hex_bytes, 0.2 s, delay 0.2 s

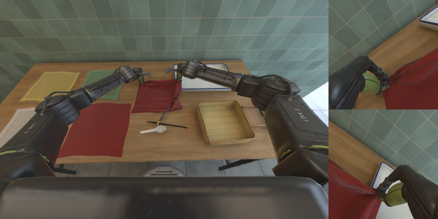R 90 519 564, -6 98 18, -1 -19 98, 0, tips 13 34 125, 23 46 124, 8 48 125, -10 43 56, -22 42 51. L -146 561 579, 7 98 17, 1 17 -98, 0, tips 15 -38 125, 24 -48 125, 7 -49 125, -10 -43 56, -22 -42 51. Base. Head 0 57. Camera 585, 0 84 54, 100 0 0

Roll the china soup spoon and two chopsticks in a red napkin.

800800800800800800FF38008008008008008008008008008008008008008008008007FF7F9800800800FF3800800800800800800800800800800800800800800800800800800800800
